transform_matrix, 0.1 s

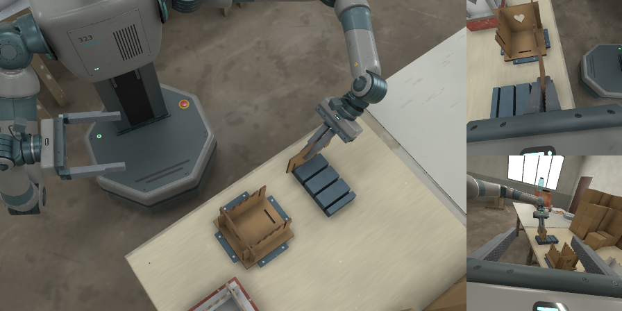R 430 -72 341, 23 96 -15, 97 -22 8, 128. L 561 395 112, 13 -64 -75, -98 -20 0, 6. Base. Camera 952 -2 1298, -36 16 -92, 40 92 0
right matrix: -0.043 0.973 0.228 0.430 0.166 -0.218 0.962 -0.072 0.985 0.079 -0.152 0.341; gripper: 0.128
left matrix: 0.150 -0.980 0.134 0.561 -0.738 -0.201 -0.644 0.395 0.658 -0.002 -0.753 0.112; gripper: 0.006
base: 0.000 0.000 0.000

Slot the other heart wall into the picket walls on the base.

right matrix: -0.044 0.973 0.228 0.429 0.166 -0.218 0.962 -0.072 0.985 0.080 -0.152 0.341
left matrix: 0.201 -0.963 0.178 0.567 -0.725 -0.269 -0.634 0.387 0.659 -0.001 -0.752 0.156; gripper: 0.000
